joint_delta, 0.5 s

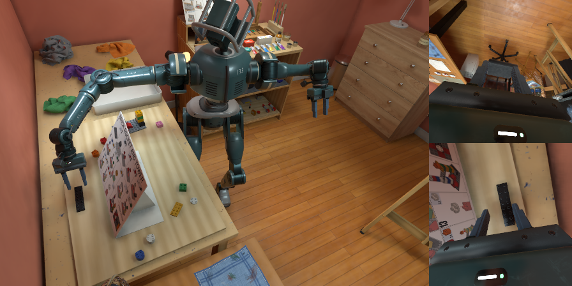R joints 85 87 -100 64 -66 57 -44, 429 -655 93, 41 10 -91, 22 -97 0, 50. L joints 122 107 -88 139 -91 99 -136, 305 412 283, 46 11 -88, -25 97 0, 50. Torso joints 380. Base. Camera 1172 -293 1037, -69 18 -71, 18 98 7

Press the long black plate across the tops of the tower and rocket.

R463453488422559475444500 B500500500
